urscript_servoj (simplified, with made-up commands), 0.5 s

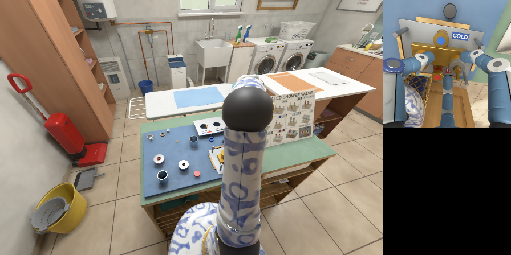R joints 6 23 -29 100 12 61 73, 453 -212 136, -1 1 -100, -36 -93 0, 46, tips 0 -31 146, 27 15 146, -26 16 146. Torso joints 506. Base. Camera 19 130 685, 71 -18 -68, -25 -97 0
servoj([0.1007, 0.3953, -0.4999, 1.7420, 0.2142, 1.0677, 1.2701])
rq_move(172)
set_thumb([0.000, -0.031, 0.146])
set_index([0.027, 0.015, 0.146])
set_middle([-0.026, 0.016, 0.146])
set_torso([0.506])
set_base([0.000, 0.000, 0.0000])

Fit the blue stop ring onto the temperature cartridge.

servoj([0.0023, 0.6123, -0.4312, 1.5926, 0.2904, 1.0026, 1.4444])
rq_move(169)
set_index([0.028, 0.016, 0.146])
set_middle([-0.028, 0.017, 0.146])
set_base([0.000, 0.000, -0.0001])
